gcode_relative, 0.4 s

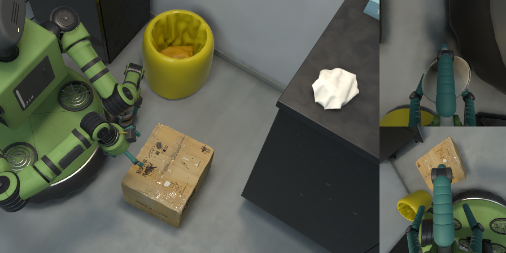R 490 7 506, 28 27 -92, 20 -95 -23, 102. L 238 265 93, -2 -36 -93, -69 -67 27, 77. Camera 925 -465 1954, -21 40 -89, 84 55 5

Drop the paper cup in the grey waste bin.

T2 G91 G1 X22.0 Y33.1 Z81.6 A0.2 B0.7 C0.0 S66.8
